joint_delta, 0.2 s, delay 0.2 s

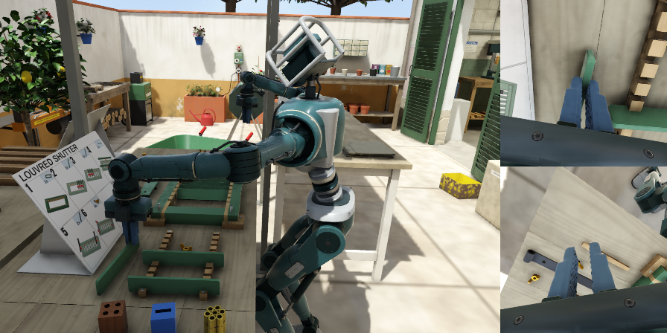R joints 103 78 -82 111 100 -108 -25, 377 -379 187, 0 0 -100, -87 50 0, 16. L joints 111 81 -119 79 -85 83 -85, 412 568 48, 0 0 -100, -99 -14 0, 7. Torso joints 353. Base. Camera -117 1287 569, 25 -91 -34, -96 -28 3

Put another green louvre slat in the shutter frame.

R500500500500500500500500 L548519541617449591526493 B500500500
